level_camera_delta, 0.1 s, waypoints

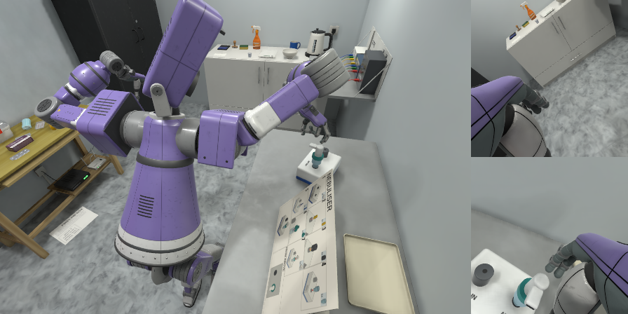R 299 580 783, 0 100 0, 78 0 -62, 69, tips 15 5 125, 24 89 125, 7 89 125, -10 40 66. L -469 507 1060, 0 100 0, -29 0 -96, 96, tips 15 12 123, 21 -106 124, 4 -106 125, -13 -107 122. Base. Camera 814, -2 66 75, 100 4 0

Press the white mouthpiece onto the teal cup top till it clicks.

R494477479t500500500i500499500m500500500r500500499 L500499500500500500500 B500500501
